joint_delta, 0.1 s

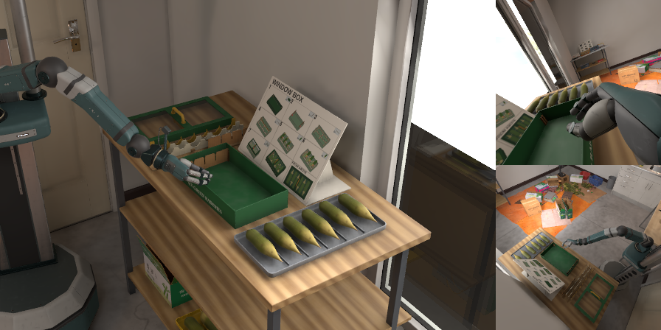R joints -47 62 69 -21 74, 600 632 981, 5 90 -43, 100 -5 0, 14, tips 15 32 124, 23 62 126, 6 62 125. Torso joints 655. Base. Camera 2394 124 2199, -79 29 -54, 34 94 0

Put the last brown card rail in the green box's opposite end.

R500500499500500501t500500500i500500500m500500500 B446500500
